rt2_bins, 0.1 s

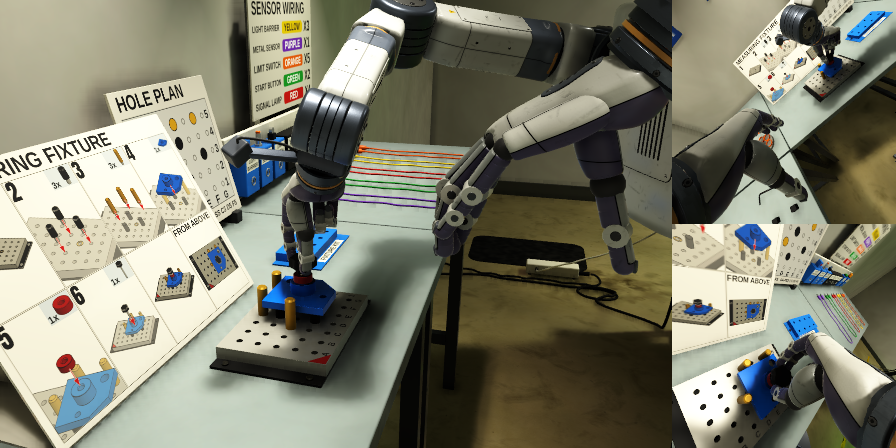R 560 -25 99, 1 -1 -100, 16 -99 1, 29, tips 14 24 124, 24 67 125, 6 68 125, -10 43 56, -22 42 50. L 397 339 252, 0 0 -100, -87 50 0, 96, tips 15 12 123, 21 -106 124, 4 -106 125, -13 -107 122, -28 -104 102. Base. Camera 574 743 415, -7 -94 -33, -100 8 -1

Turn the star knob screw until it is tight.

0 128 128 128 129 128 152 174 128 125 128 128 130 128 128 130 128 128 128 128 128 128 128 128 128 128 128 128 128 0 128 128 128 128 128 128 128 128 128 128 128 128 128 128 128 128 128 128
